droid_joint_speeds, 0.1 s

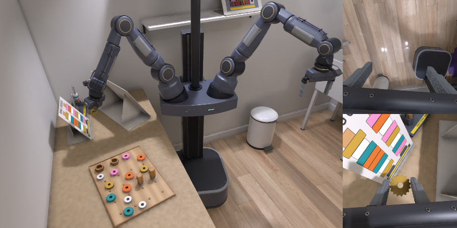R joints 60 14 -2 111 -61 41 -66, 147 -619 982, -32 -38 -87, -77 64 0, 42. L joints 31 13 -2 83 -17 73 -29, 388 498 1120, 0 0 -100, 0 -100 0, 110. Torso joints 587. Base. Camera 1331 -228 1730, -82 4 -57, 8 100 -5

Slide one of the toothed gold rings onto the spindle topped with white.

[0.51, 0.00, -0.17, -0.28, 0.44, -0.26, -0.85, 0.70, 0.00, 0.00, 0.00, 0.00, 0.00, 0.00, 0.00, 0.00, 0.000, 0.000, 0.000, 0.00]
